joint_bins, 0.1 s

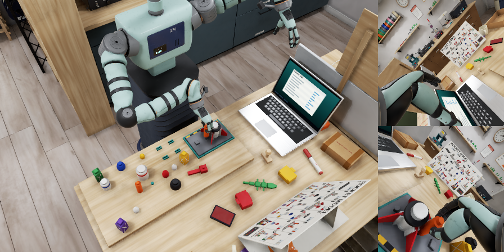R joints 62 33 -71 115 66 -115 128, 431 -30 117, 5 0 -100, 100 -2 5, 17, tips 13 22 104, 18 53 105, 4 50 105. L joints 84 95 -47 110 123 -101 71, 437 339 440, 0 0 -100, -100 0 0, 81, tips 13 10 103, 18 -89 104, 3 -90 105. Torso joints 351. Base. Camera 1097 -550 1254, -51 32 -80, 56 83 -2

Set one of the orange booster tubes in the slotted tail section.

128 128 128 128 128 128 128 5 128 128 128 128 128 128 128 128 128 128 128 128 128 128 128 128 255 128 128 128 128 128 128 128 128 128 128 128 128 128
